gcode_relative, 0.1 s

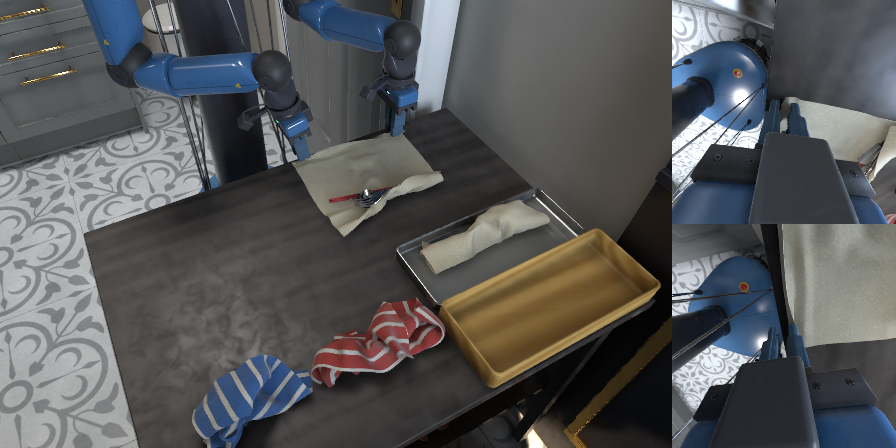R 287 44 22, 0 21 -98, 100 1 0, 14. L 308 275 17, 0 0 -100, 100 0 0, 14. Base. Camera 1104 -284 790, -58 30 -76, 46 89 -1

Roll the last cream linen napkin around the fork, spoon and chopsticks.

T1 G91 G1 X0.1 Y-0.1 Z5.2
T2 G91 G1 X-0.2 Y-0.1 Z5.1
